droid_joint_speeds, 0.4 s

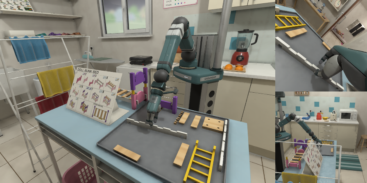R joints -36 47 92 3 -2, 577 396 53, 3 0 -100, 79 61 2, 13, tips 15 27 124, 15 67 125, 7 44 74. Torso joints 637. Base. Camera 850 930 462, -32 -87 -37, -93 36 -4

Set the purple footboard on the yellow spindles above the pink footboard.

[0.00, -0.05, 0.01, 0.04, 0.00, 0.86, 0.000, 0.000, 0.000, 0.000, 0.000, 0.000, 0.000, 0.000, 0.000, 0.000, 0.000, 0.000, 0.000]
